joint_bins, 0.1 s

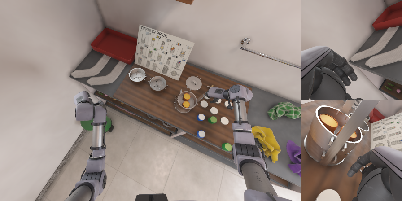R joints 19 31 73 64 -77 -68, 510 -419 87, 2 1 -100, 55 83 2, 36, tips 15 11 124, 24 81 126, 5 43 74, -11 40 66, -27 37 59. L joints 0 6 106 -25 -64 39, 498 379 175, 20 15 -97, -80 -55 -25, 32, tips 15 -23 124, 23 -71 125, 5 -70 125, -13 -70 122, -33 -71 109. Torso joints 569. Base. Camera 216 -2 856, 36 -1 -93, -3 -100 0

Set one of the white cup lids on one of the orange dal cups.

128 128 126 129 128 127 95 128 128 128 128 128 128 128 128 128 128 128 128 128 128 128 128 128 128 128 128 128 86 128 128 128 128 128 128 128 128 128 128 128 128 128 128 128 128 128 128 128
